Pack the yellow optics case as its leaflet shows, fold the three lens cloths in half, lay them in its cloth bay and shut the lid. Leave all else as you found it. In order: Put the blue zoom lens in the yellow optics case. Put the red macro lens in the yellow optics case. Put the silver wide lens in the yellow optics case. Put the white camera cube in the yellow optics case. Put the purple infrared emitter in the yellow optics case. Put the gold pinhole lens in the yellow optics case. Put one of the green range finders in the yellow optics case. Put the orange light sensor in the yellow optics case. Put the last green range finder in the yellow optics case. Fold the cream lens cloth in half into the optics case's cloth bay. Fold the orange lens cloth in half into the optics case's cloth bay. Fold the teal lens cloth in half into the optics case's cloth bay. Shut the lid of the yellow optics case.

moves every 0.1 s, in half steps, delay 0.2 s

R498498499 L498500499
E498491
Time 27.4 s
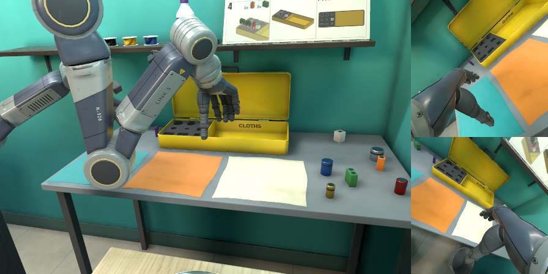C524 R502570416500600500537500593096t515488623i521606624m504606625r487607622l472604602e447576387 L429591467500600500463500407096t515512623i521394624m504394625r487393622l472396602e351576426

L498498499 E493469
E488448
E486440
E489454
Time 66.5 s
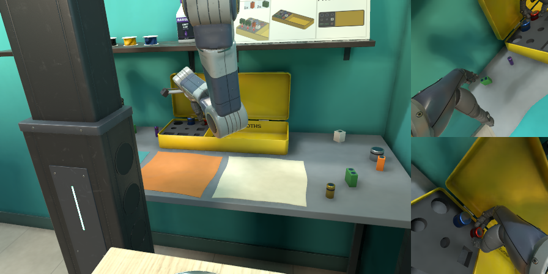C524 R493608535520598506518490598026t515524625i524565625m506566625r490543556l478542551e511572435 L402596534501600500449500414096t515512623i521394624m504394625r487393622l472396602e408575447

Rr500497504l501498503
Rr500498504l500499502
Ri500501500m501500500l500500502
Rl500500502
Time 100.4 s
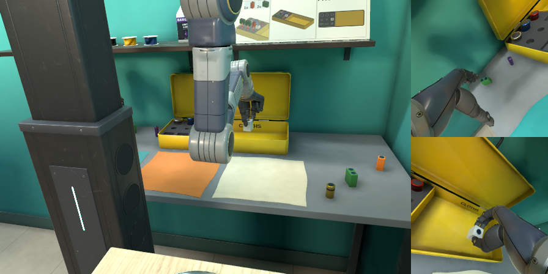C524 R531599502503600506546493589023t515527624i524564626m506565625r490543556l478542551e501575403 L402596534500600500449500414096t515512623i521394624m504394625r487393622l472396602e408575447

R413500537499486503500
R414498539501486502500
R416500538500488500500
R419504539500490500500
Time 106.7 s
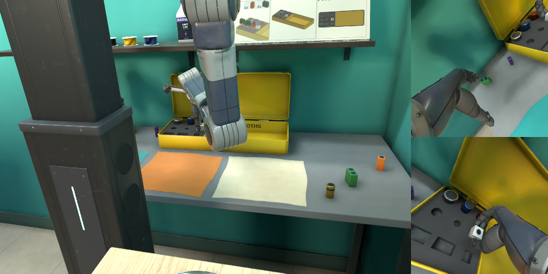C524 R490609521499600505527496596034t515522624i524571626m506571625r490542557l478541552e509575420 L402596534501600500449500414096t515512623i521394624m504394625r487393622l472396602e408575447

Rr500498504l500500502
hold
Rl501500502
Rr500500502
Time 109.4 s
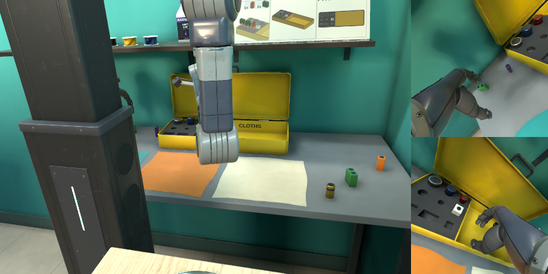C524 R505599500502600505535495594038t515520624i524573626m506573625r490540566l478539559e503575399 L412598535501600502454502411082t515499626i523403626m506401626r490460565l478461559e407576442

R562502431499514498500 L528502500502496499500t500496500i500506500m500504500
R562502431499512498500 L526502501502496499500t500496500m500505500
R562502431500512500500 L525504500502494499500i500505500m500505500
R563502433500514500500 L527504499t500496500i500505500m500505500
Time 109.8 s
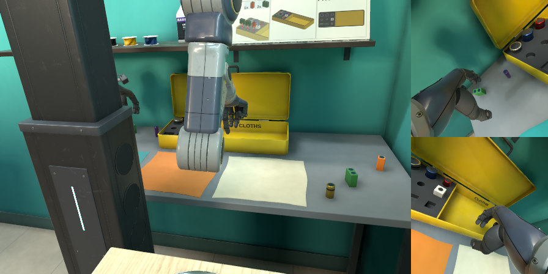C524 R519599485502600505544495589038t515520624i524573626m506573625r490540566l478539559e494570385 L418599536501600502458502409077t515498625i523407625m506406626r490460566l479461560e406576441

R563502433500514500500 L525504500501496502500t500496500i500505500m500505500
R563502433500514500500t500499500i500501500m500501500 L526502501501494502500t500496500i500505500m500505500
R564502430500514500500 L526502501502494499500t500496500i500505500m500505500
R564500430499512498500 L526504501502496499500t500496500i500505500m500505500
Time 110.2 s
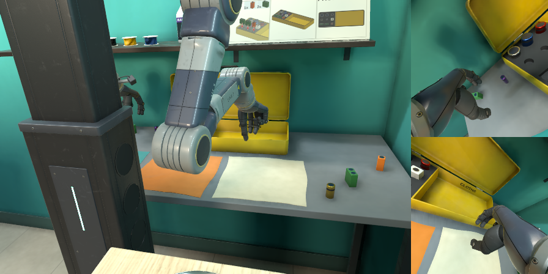C524 R533600470503600505553495585038t515520624i524573626m506573625r490540566l478539559e486564376 L424600536501600503461503408065t515493625i523414625m506412626r490460566l479461560e406576440

R562500431499514498500 L525504500502496499500t500496500i500505500m500505500
R562502431500514500500 L528502500502494499500t500496500i500505500m500505500
R563502433500514500500 L526504501t500496500m500505500
R563502433500514500500 L524506502502496499500t500496500i500503500m500505500
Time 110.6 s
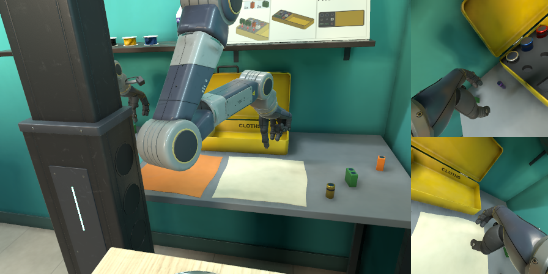C524 R547600455503600504562495579040t515520624i524574626m507574625r490540566l478539559e481561373 L430601537501600504465504406054t515489625i523420625m506419626r490460566l479461560e406576439

R562502431500512500500 L526508501502496499500t500496500
R559504430499512498500 L523510501500496500500i500502500
R556512428499512498500 L524508502500496500500t500487498i500507499m500507498r500500498l500500498
R551516428500512500500 L524508502502496499500t500499500i501500500m500501500r500499500l501500500
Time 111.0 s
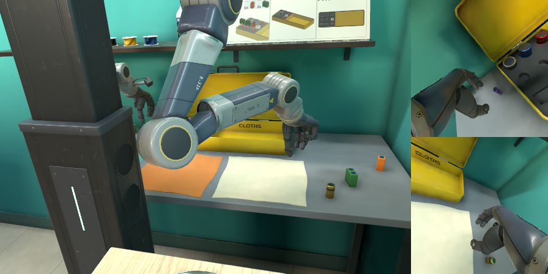C524 R561601440503600504569495572040t515520624i524574626m507574625r490540566l478539559e481561373 L436602537501600504468504405044t515484625i523425625m506425626r490460566l479461560e406576440

R544516436500510500500 L520508503t500494499i500503500m500504499r500500499l500500499
R536516445500506500500 L517506502500498500500t500502501i500499501m500499501r500500501l500500501
R525512459499504498500 L513504502500498500500
R517506472499504498500 L507502501i500499500
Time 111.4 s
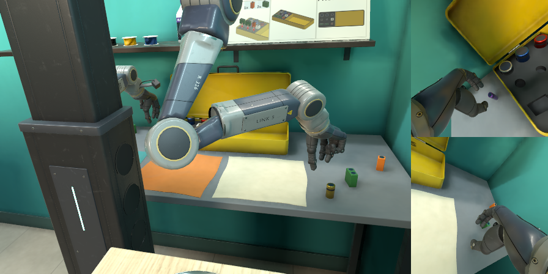C524 R573604425504600504575495566040t515519624i524574626m507574625r490540566l478539559e482562375 L441605538502600505471505404035t515478624i524428625m506428625r490460565l479461559e406576441

R508502486
hold
L499500498
hold
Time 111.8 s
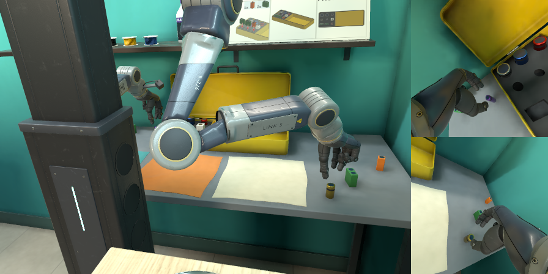C524 R577606419504600504577494564040t515519624i524574626m507574625r490540566l478539559e483563375 L443605539501600505472505404036t515479625i524428625m506428626r490460566l478461560e407576442

R499500498 Li500501500
R498504497 L499504498
R499512494t500501500i500499500m500499500 L500510500500498500500t500498500m500501500
R501522493 L500520500i500501500
R500530491498502501500t500502500i500498500m500498500 L501528502i500502500m500502500
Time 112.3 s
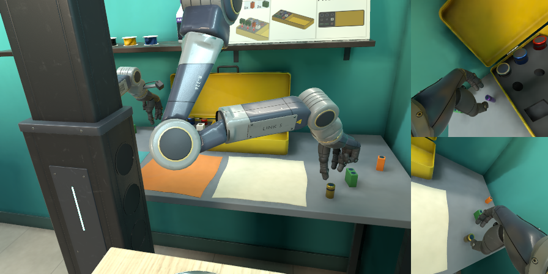C524 R577607418504600504577494564040t515520624i524574626m507574625r490540566l478539559e483563375 L443606539501600505472505404035t515479625i524428625m506428626r490460566l478461560e407576441

R499532494t500505499i500497499r500500499 L500530500
R498532497t500501500i500499500m499500500r500500499 L498530501t500499500i500501500
R499526498m500499500r500500501 L497524499i500501500m500501500
R499518498r500500501 L499516498
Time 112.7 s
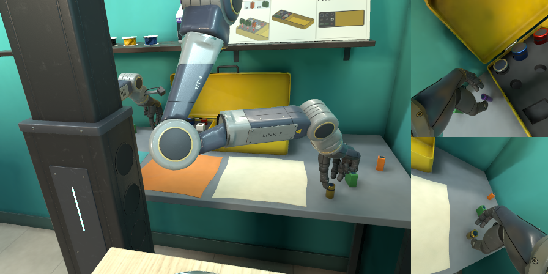C524 R577613417504600503577495563034t515523624i524571625m506572625r490540566l478539559e483563375 L443612539501600504473505404032t515477625i524430625m506430626r490460566l478461560e406576441

hold
R499502498
hold
hold
